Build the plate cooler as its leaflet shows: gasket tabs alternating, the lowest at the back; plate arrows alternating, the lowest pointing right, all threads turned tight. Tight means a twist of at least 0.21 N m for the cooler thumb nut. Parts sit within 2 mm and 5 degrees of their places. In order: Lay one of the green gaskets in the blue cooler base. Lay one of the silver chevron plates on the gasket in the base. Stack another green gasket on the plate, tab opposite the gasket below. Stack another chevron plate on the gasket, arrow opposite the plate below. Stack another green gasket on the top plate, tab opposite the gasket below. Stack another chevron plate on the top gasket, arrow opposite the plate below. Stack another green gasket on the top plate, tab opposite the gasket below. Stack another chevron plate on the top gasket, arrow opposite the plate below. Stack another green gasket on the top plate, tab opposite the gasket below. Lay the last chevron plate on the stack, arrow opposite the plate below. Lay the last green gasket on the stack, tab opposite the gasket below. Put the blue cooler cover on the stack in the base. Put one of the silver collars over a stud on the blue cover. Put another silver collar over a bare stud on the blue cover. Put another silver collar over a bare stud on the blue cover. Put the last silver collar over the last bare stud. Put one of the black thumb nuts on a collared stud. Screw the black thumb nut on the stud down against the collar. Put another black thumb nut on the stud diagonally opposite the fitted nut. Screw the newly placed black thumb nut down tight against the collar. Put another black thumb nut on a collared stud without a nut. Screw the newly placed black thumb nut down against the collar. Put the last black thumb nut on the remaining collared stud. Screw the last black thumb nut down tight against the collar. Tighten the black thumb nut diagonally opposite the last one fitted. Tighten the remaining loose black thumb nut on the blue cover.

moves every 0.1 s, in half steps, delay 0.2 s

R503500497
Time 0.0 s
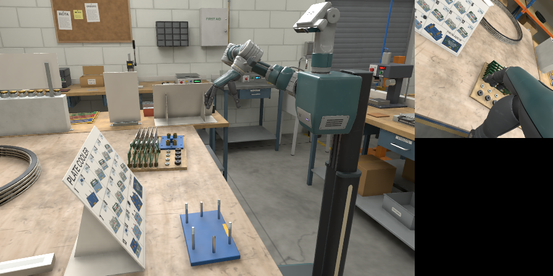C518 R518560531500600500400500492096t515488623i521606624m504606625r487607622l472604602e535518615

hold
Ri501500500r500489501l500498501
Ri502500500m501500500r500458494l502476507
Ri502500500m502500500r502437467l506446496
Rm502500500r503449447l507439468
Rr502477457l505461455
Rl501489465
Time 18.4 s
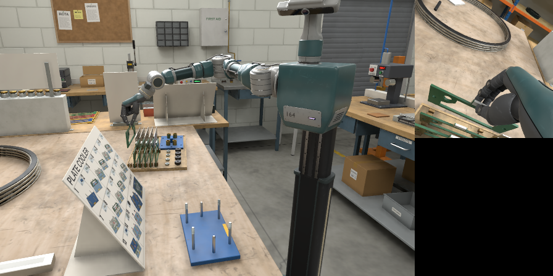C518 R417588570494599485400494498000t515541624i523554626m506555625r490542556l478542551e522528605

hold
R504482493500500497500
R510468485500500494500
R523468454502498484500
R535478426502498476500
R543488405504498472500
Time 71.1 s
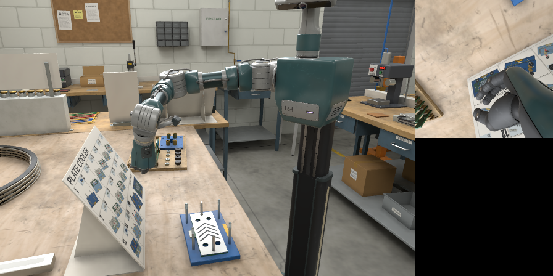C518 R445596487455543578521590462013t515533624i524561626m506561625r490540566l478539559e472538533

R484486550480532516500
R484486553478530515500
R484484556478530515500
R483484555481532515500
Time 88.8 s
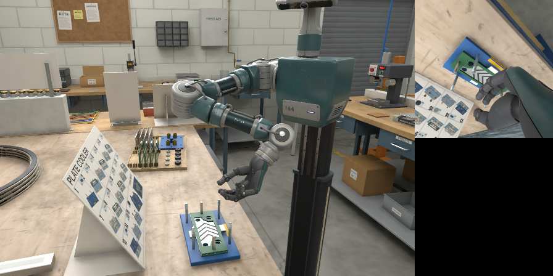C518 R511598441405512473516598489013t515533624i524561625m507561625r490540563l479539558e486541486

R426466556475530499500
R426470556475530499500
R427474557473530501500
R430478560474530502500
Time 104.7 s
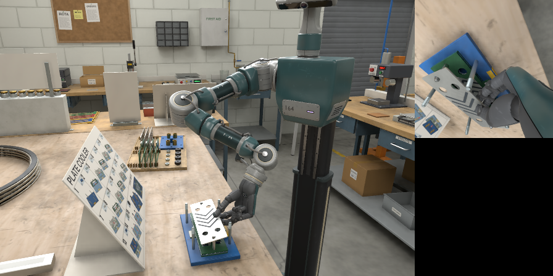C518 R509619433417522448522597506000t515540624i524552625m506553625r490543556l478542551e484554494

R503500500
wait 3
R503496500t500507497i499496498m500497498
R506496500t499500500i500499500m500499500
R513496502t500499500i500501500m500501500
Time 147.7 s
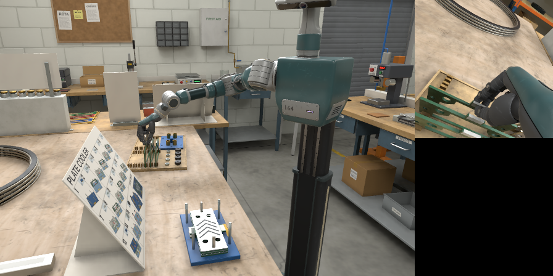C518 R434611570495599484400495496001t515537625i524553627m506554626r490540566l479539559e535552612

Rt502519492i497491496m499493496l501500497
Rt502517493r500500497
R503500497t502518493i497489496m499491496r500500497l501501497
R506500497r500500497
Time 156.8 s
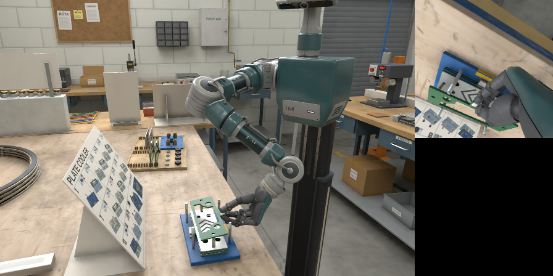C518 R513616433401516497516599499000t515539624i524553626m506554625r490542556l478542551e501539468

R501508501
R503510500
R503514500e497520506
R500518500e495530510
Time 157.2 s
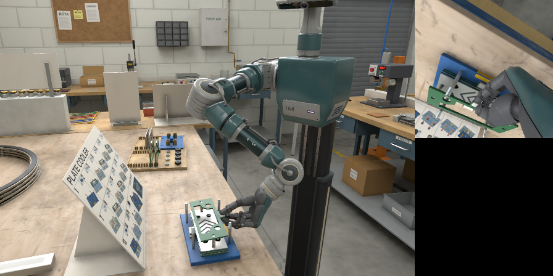C518 R513617433401516497516599499000t515539624i524553626m506553625r490542556l478542551e501540468

R500518500e495530510
hold
hold
hold
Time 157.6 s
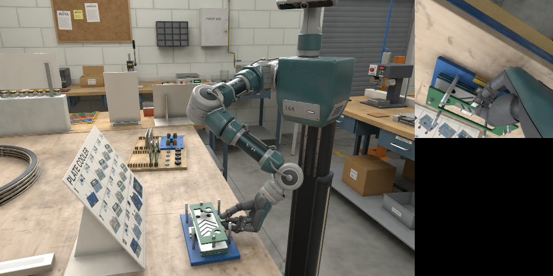C518 R514621432401516497516599499000t515539624i524553626m506553625r490542556l478542551e501545469

hold
Rt502513495i498492497m499494497r500501500
R501496501t501505499i499497499m500498499
R511496503t500499500i500501500m500501500r500499500
R522496506t500499500i500502500r500499500
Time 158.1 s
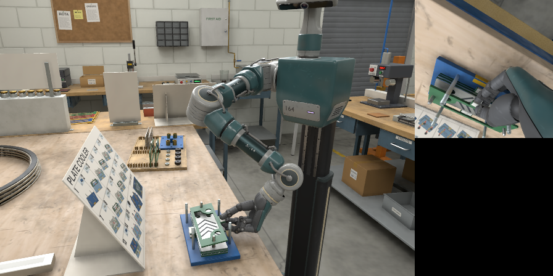C518 R514621432401517497517599499000t515539624i524553626m506553625r490542556l478542551e501546469

R535492508t500499500i500502500m500502500e509518497
R541482508t500498500i500502500m500502500e506526503
R532454508t500495500i500507500m500505500r500500502l500499501e500490497
R520428506499500501500m500505500r500500504l500499503e495458494
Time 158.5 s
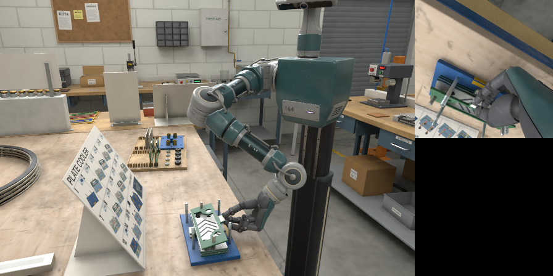C518 R517620433401516497516599499002t515537625i523554626m506555625r490542556l478542551e502547468

R507424504r500497504l501498506e489454500
R494436508496504501500r500499506l501499504e480462511
R467444520490514501500i500500499e465466527
R442446535483522502500r500501503l500500502e452454542
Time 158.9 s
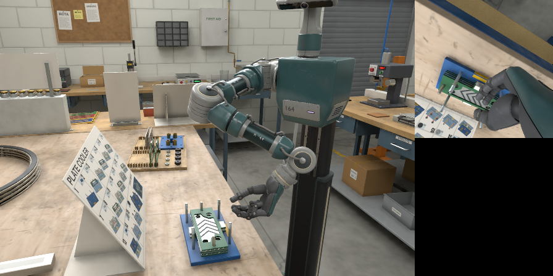C518 R521608434401516497516599498013t515533625i523561626m506560625r490541559l478541554e501542468

R426450544477528502500r500500502e439448560
R423454550474528502500r500500502e438452569
R425458554473530503500r500500502l500500502e442452576
R425462557473530503500e448456582
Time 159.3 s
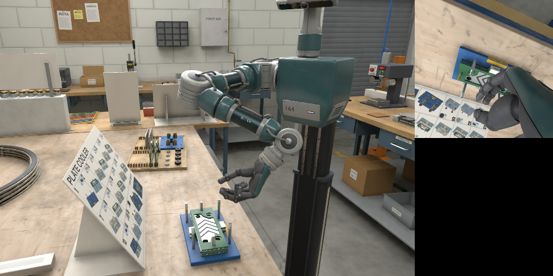C518 R511597441402516508515598485013t515532625i523561625m506561625r490540564l478540557e492533476

R426468558474530502500e450470590
R426472561474530502500l501499501
R427474566474530502500
R430478568474530502500
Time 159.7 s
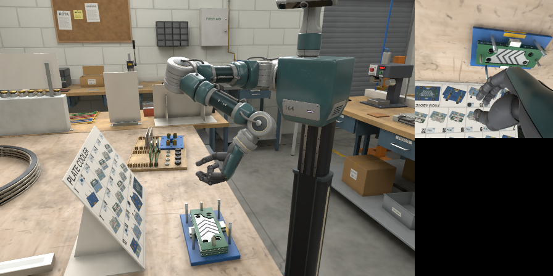C518 R495589454405518525508593464013t515532625i523561625m506561625r490540566l478540559e481525494

R431480570474530502500
R433486571474530502500
R435490574474528502500
R435492577474528502500e499498624
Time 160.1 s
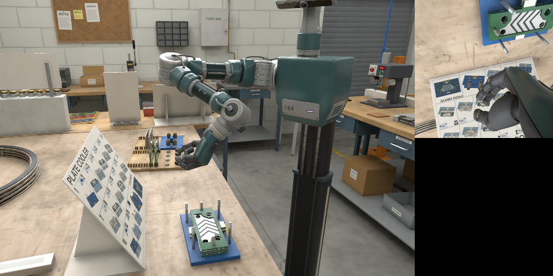C518 R480585468412524541498584447013t515532625i523561625m506561625r490540566l479539560e473523517

R437494579474530502500
R438498580474530502500
R439500584476528503500
R441502586474528505500
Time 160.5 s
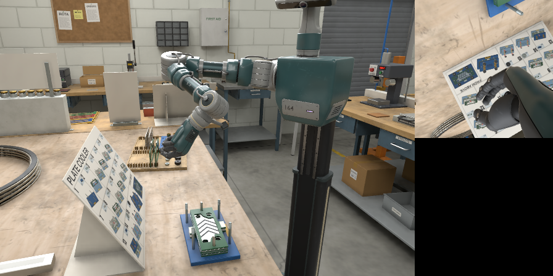C518 R466584485422532553485573433013t515532625i523561625m506561625r490540566l479539560e472523542

R443504589473530503500
R446506589474530502500
R448508590474528502500
R449510592474528502500
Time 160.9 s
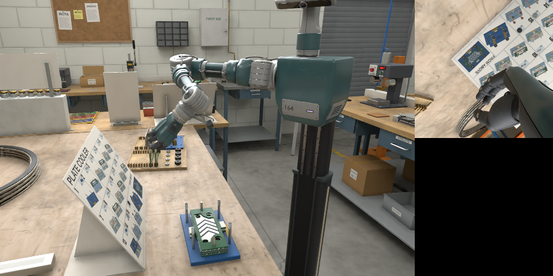C518 R454585503434542562469559426013t515532625i523561625m506561625r490540566l479539560e479527567

R452512595474528502500
R454512598474530502500e572522580
R457514598473530503500e574526570
R459514596473528503500
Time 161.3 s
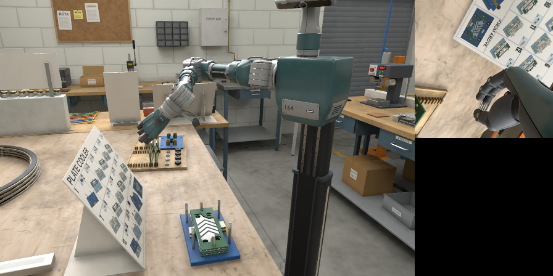C518 R443588523447553566452545424013t515532625i523561625m506561625r490540566l479539560e492531587

R461514596474528502500
R464516599474528502500
R466516601474528502500e561520539
R470518602474530502500e560522534
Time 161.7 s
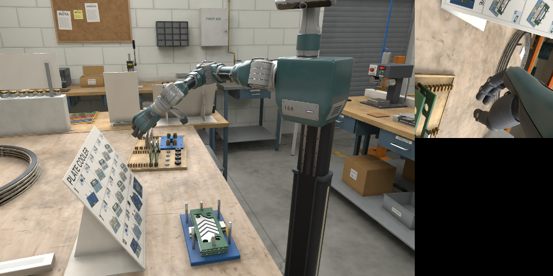C518 R435592543460565564436530429013t515532625i523561625m506561625r490540566l479539560e506536600

R471516601474530502500e553522527
R474516601473528503500e547516521
R477516601473528503500e545518518
R481516603474528502500e538518514
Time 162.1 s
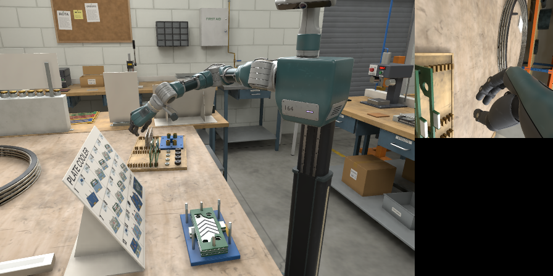C518 R428596564472577558422517440013t515532625i523561625m506561625r490540566l479539560e518540607

R483516601474528502500e531520509
R485514601474530502500
R490512600474530502500
R492512600474528502500
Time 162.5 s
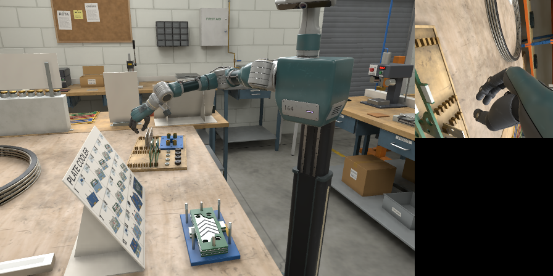C518 R424601585482586547411506455013t515532625i523561625m506561625r490540566l479539560e526544611

R495510600473528503500e513516502
R500510599473530503500e507522499
R504508598474530502500
R504506589477526502500
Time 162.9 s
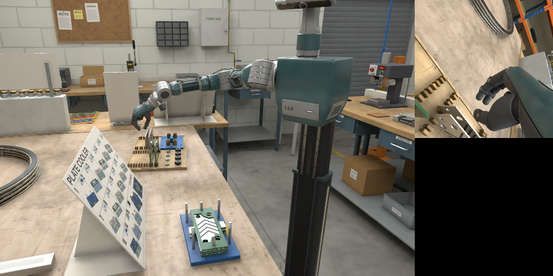C518 R422604608490595530403498477013t515532625i523561625m506561625r490540566l479539560e531547612

R504504557486516502500
R502500520494508500500
R501498499500502500500
hold
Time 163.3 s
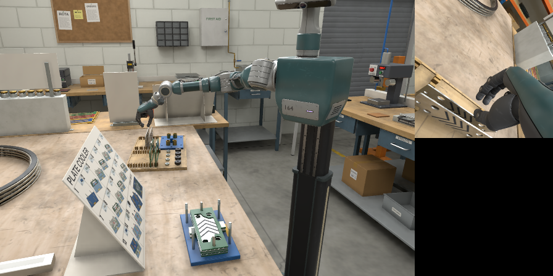C518 R423606622493598518400495492013t515532625i523561625m506561625r490540566l479539560e532549612

hold
hold
hold
R500498494
hold
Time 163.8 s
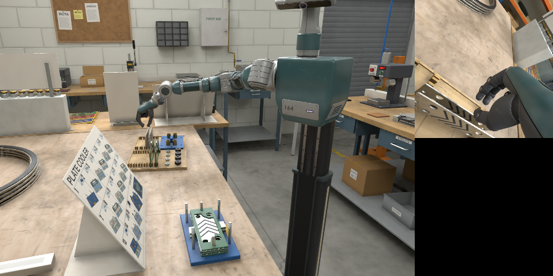C518 R423606623494598518400495493013t515532625i523561625m506561625r490540566l479539560e532548612

R500498494
hold
hold
hold
R508504500501500504500
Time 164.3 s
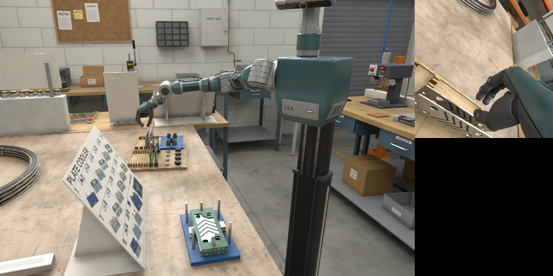C518 R423606622494598518400495493013t515532625i523561625m506561625r490540566l479539560e532548611

R514512500500500508500
R514522500
R506530497500500503500
R499534499
R499534499
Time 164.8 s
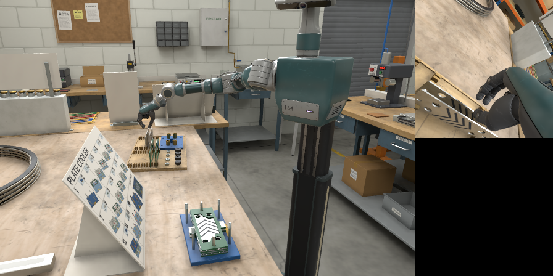C518 R424608623490598518401491493013t515532625i523561625m506561625r490540566l479539560e535550612

R501526499
R503518497e495514494
Rt500499500
hold
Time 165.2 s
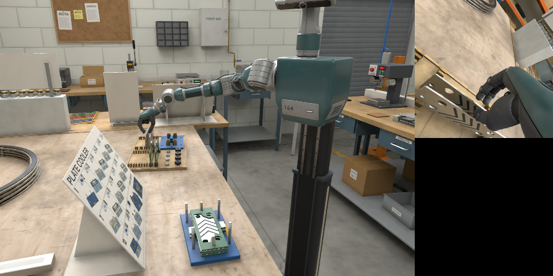C518 R424615623490598518401491493012t515533624i523561625m506561625r490540566l479539560e534552611

R504502499
Rt500503501i500496500m500495500
hold
Rt500503500i500496500m500494499
Rt500505500i500495500m500494500
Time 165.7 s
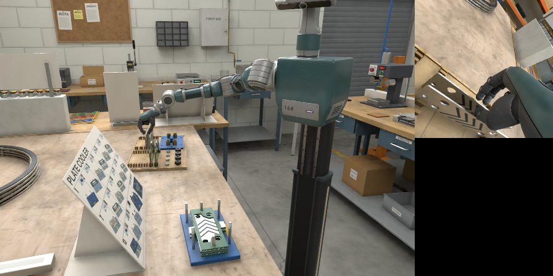C518 R424616623490598518401491493008t515537624i523560625m506560626r490540566l479539560e533553611

Rm500495500
Rt500499500i500495500m500501500
Rt501505498i500499499m500497498
Rt501512496i499497498m499494497r500500498l500500498
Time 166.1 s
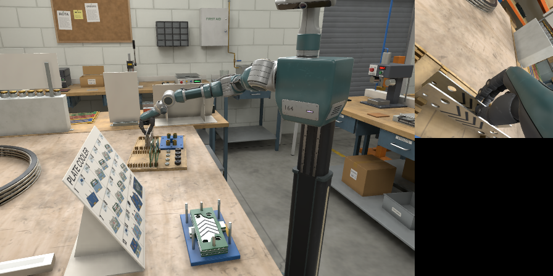C518 R424616623490598518401491493000t515539625i524554626m507554626r490540566l479539560e534553611

Rt502519493i498495497m499491496r500500497
Rt502519493i498493497l501500497
R502498496501500499500t502517493m499491495r500500497
R502498496500500494500r500500497l501501497
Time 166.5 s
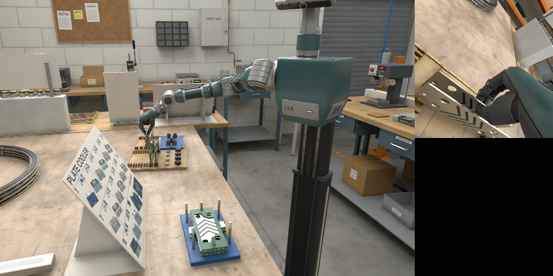C518 R424617623490598518401491493000t515541624i523554625m506554626r490540564l479539558e534553611

R502490496500500494500
R503474497r500500497l500500498
R504452496l500500498
R504434496r500501497l500500498
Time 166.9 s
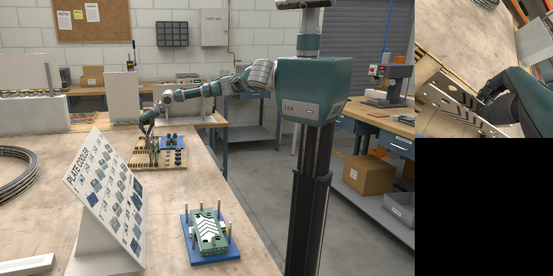C518 R424616623492598519400494493000t514542624i523554625m506554625r490540561l479540555e533552611

R502416496
R502406496r500501498l500501498e498478504
R502422496e493488501
R502458496
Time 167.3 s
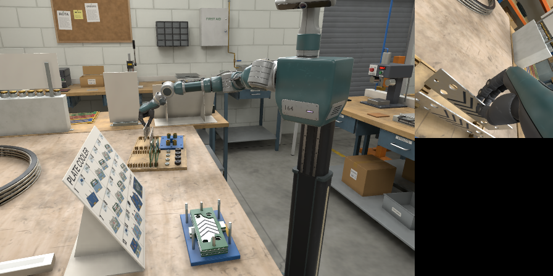C518 R425604623492598519400493493000t515542624i523554625m505553625r490541558l479540553e534548612

Rr499501499l500501499
hold
hold
R502482493501498499500
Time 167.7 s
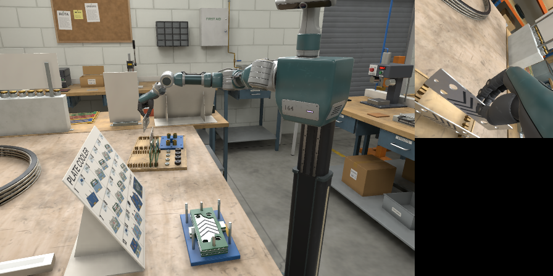C518 R425593623492598519400494493000t515542624i523554625m505553625r490541557l478541551e535546613

R502466484504496499500
R499462458511488500500
R495470433518478502500
R494476415523472504500
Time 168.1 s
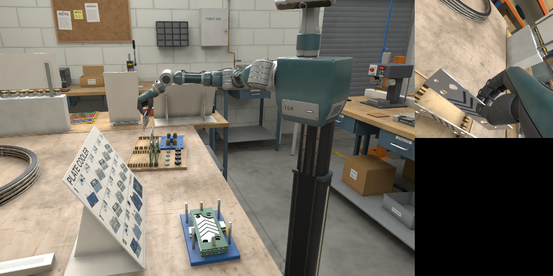C518 R424590622493598520400494492000t515542624i523554625m505553625r490542556l478542551e534545613

R496478408525470504500
R499482405525470504500e483492497
R502484405524470502500e482494495
R505488405524470502500e478494494
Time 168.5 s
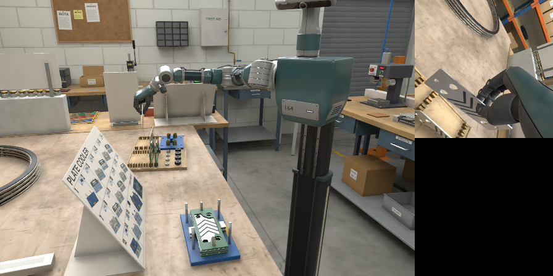C518 R423584605485593534405495471000t515542624i523554625m505553625r490542556l478542551e533541613

R507490405527470502500
R512494404527470502500
R513496406524470502500
R516498406524470502500
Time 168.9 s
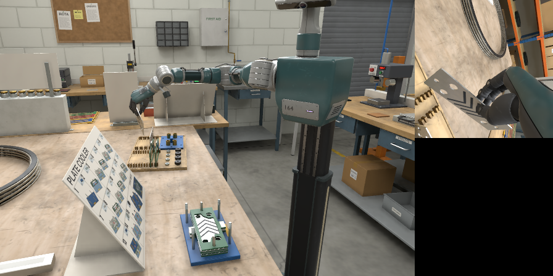C518 R423582588476586545412500453000t515542624i523554625m505553625r490542556l478542551e530540612

R519500406524470502500t501516494r500501499e466490488
R521500406525470504500e464494485
R521502406525470504500e462494483
R524504406524470502500e455486479
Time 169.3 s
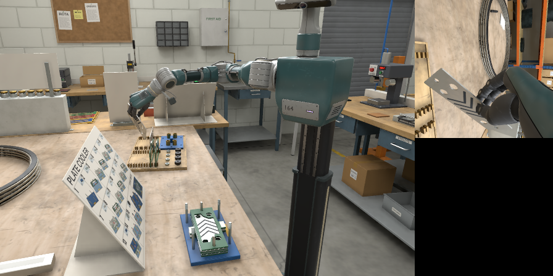C518 R425581569464577553424508436000t514542624i523554625m505553625r490542556l478542551e525537611

R527508406524470502500e454486477
R531512408525470504500e453494473
R533508409525470504500
R536510409524470502500
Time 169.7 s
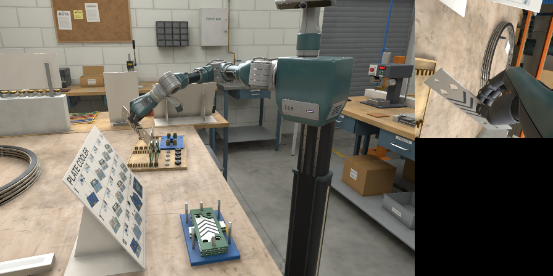C518 R429582550450566556439520423000t514542624i523554625m505553625r490543556l478542551e516535607

R536514409525470501500
R537514411525470504500
R540514411525470504500
R544516412525470504500
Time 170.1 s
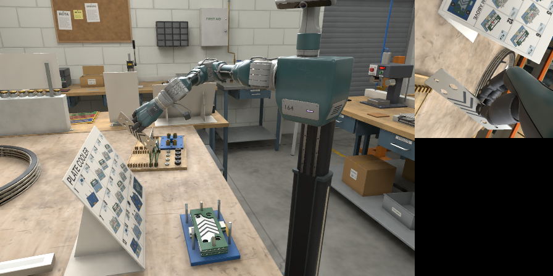C518 R435583532437555555456533416000t514542624i523554625m505553625r490543556l478542551e505533599

R545516414524470502500
R547516415524470502500
R548516417525472504500
R551518417525470504500
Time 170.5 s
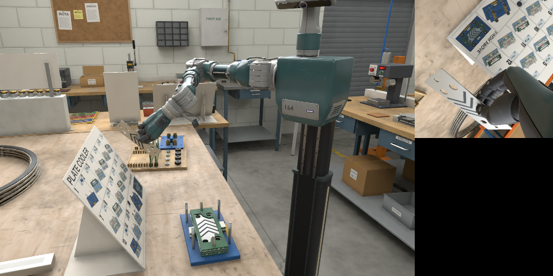C518 R442586513424543548474548416000t514542624i523554625m505553625r490543556l478542551e492532587

R552520418525470504500
R553518423524470502500e458500411
R555518424524470502500e463500408
R555516424525470504500e468506407
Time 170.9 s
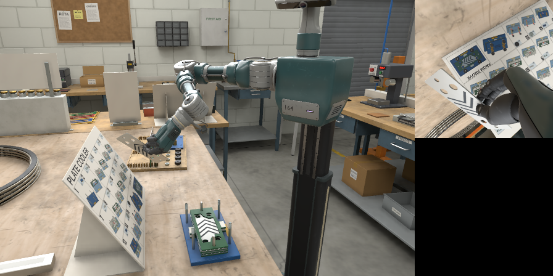C518 R451590495414534538490562422000t514542624i523554625m505553625r490543556l478542551e481533571

R558520424527470502500e474512402
R558520427525470504500e479506402
R560518430524470502500
R563520433524470502500
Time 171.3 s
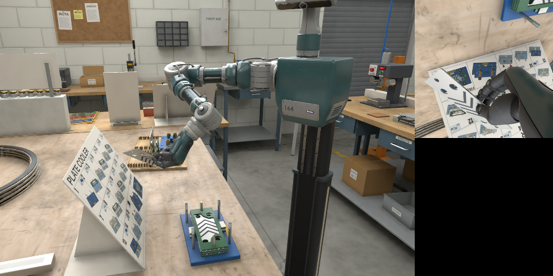C518 R462594479407526524504576435000t514542624i523554625m505553625r490543556l478542551e473534550

R563518433524470502500
R564516434525470504500
R564518437525470504500
R567518440524470502500t500516494e516504409
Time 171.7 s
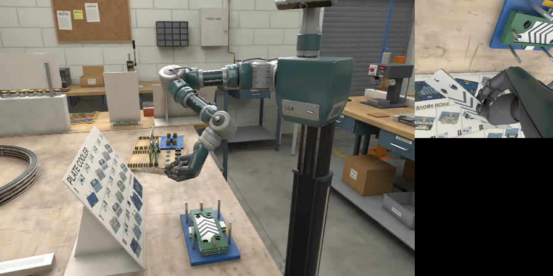C518 R474598464403521507515586451000t514542624i523554625m505553625r490543556l478542551e471536529

R566516441524470502500
R568514444524470502500
R570514446524470502500
R570512449525470504500
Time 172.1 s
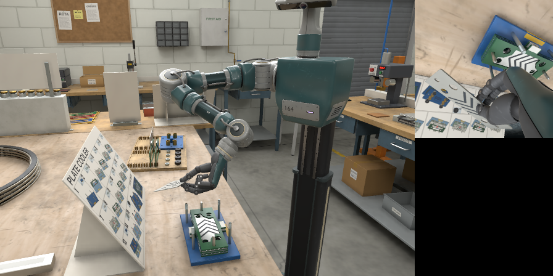C518 R486601450402519490522593471000t514542624i523554625m505553625r490543556l478542551e475537510

R570512451525470504500
R568512456524472502500
R562512461521474502500
R542516474514482500500
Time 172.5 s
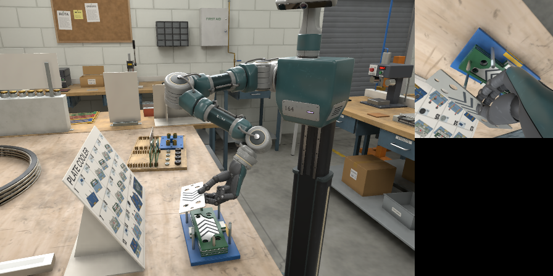C518 R500604439406521473523597494000t514542624i523554625m505553625r490543556l478542551e481539493

R522522488507490499500
R509524497
R503522500
R503514500
